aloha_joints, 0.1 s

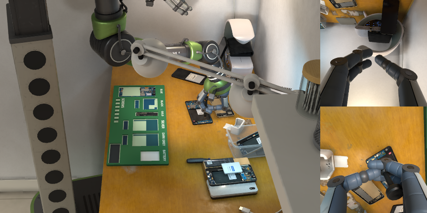R joints -17 -4 79 -26 -57 -121, 429 -140 52, -14 10 -98, -84 52 17, 0, tips 0 4 125, 12 -1 128, -12 4 128. L joints -18 -31 128 -46 -57 -61, 438 165 303, 71 -29 -64, 35 94 -4, 4, tips 0 11 146, 12 -10 147, -12 -10 147. Torso joints 792. Base. Camera -116 -1398 1054, 23 78 -58, 96 -28 0
[-0.318, -0.544, 2.238, -0.800, -0.990, -1.056, 0.03, 0.000, 0.011, 0.146, 0.012, -0.010, 0.147, -0.012, -0.010, 0.147, -0.289, -0.065, 1.382, -0.458, -0.996, -2.103, 0.00, 0.000, 0.004, 0.125, 0.012, -0.001, 0.128, -0.012, 0.004, 0.128, 0.792, 0.000, 0.000, 0.000]

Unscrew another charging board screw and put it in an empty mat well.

[-0.318, -0.545, 2.238, -0.800, -0.990, -1.056, 0.04, 0.000, 0.012, 0.146, 0.012, -0.011, 0.147, -0.012, -0.010, 0.146, -0.306, -0.037, 1.350, -0.550, -1.316, -1.469, 0.00, 0.000, 0.018, 0.112, 0.012, -0.015, 0.119, -0.012, -0.007, 0.121, 0.792, 0.000, 0.000, 0.000]
